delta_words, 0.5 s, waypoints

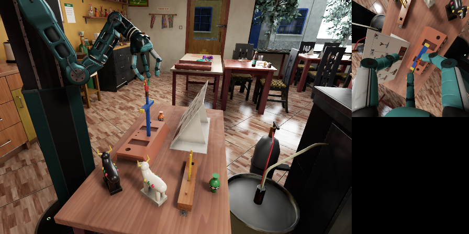R -110 199 815, 27 95 -18, -91 31 27, 57, tips 0 -37 152, 32 18 153, -31 18 152. Base. Camera 558, 1 44 90, 100 -3 0

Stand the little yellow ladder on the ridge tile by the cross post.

R right 101 down 81 near 139 tipaway 14 cw 28 tipright 2 open 1t500500500i500500500m500500500 B500500500
